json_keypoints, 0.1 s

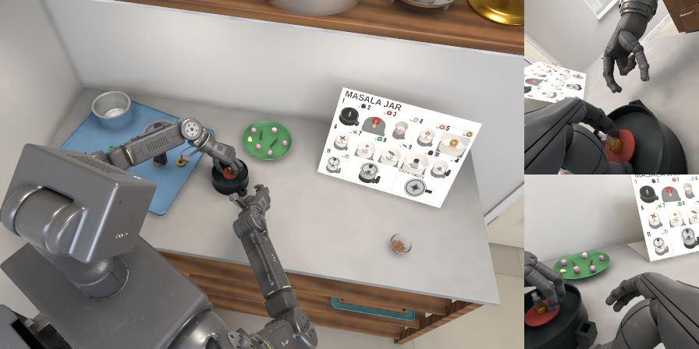R 516 100 55, 18 68 -71, 97 -25 0, 50, tips 12 8 105, 20 70 105, 5 71 105, -9 34 55, -18 33 50. L 542 210 49, 7 -16 -99, -41 90 -17, 35, tips 13 -16 105, 19 -60 105, 5 -67 106, -9 -36 47, -18 -35 43. Base. Camera 43 -269 1082, 45 31 -83, 62 -78 5
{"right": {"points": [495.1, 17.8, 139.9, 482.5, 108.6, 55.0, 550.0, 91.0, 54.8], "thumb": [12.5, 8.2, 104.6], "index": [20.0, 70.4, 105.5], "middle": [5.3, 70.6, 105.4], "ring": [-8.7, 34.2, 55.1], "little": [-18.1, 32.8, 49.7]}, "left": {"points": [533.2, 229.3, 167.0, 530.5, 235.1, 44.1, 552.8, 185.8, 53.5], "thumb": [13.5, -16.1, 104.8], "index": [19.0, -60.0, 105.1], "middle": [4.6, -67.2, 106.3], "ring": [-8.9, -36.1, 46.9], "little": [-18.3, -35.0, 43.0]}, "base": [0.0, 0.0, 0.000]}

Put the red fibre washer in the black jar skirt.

{"right": {"points": [499.5, 37.0, 121.2, 491.4, 126.6, 36.1, 549.9, 111.3, 36.0], "thumb": [12.4, 12.9, 104.6], "index": [20.0, 65.8, 105.5], "middle": [5.3, 66.0, 105.4], "ring": [-8.8, 34.0, 54.7], "little": [-17.6, 32.9, 49.7]}, "left": {"points": [533.3, 229.9, 178.0, 530.8, 235.2, 55.1, 552.8, 186.6, 64.5], "thumb": [13.5, -15.0, 104.8], "index": [19.0, -61.0, 105.1], "middle": [4.6, -68.1, 106.3], "ring": [-9.1, -36.3, 46.5], "little": [-17.9, -34.6, 43.3]}}
